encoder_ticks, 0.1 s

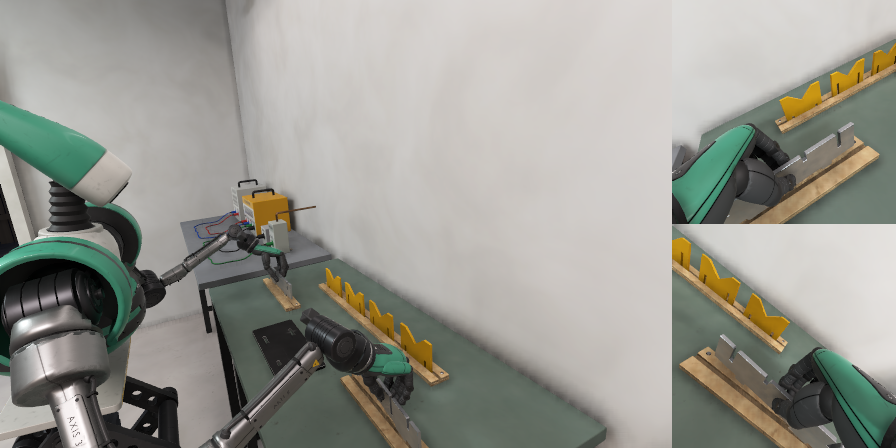R joints 13 47 3 110 51 -70 7, 518 -335 65, 10 10 -99, 98 14 11, 1, tips 16 38 124, 20 55 126, 4 53 124, -12 49 122, -28 51 109. L joints 14 37 14 101 62 -75 -4, 517 346 61, 6 -35 -93, -98 13 -12, 1, tips 15 -38 124, 20 -55 126, 4 -52 125, -13 -49 122, -28 -51 109. Torso joints 268. Base. Camera 216 -847 548, 40 88 -25, 90 -43 -8
2193,2579,2088,3305,2632,1257,2126,1,16,38,124,20,55,126,4,53,124,-12,49,122,-28,51,109,2207,2470,2203,3202,2754,1198,2007,1,15,-38,124,20,-55,126,4,-52,125,-13,-49,122,-28,-51,109,268,0,0,2048

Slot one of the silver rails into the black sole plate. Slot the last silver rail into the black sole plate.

2193,2583,2093,3309,2636,1251,2128,0,17,58,117,20,43,121,4,50,122,-12,46,121,-28,51,109,2210,2474,2205,3208,2757,1191,2012,0,17,-57,116,20,-43,122,4,-48,123,-12,-46,120,-28,-52,109,269,0,0,2048
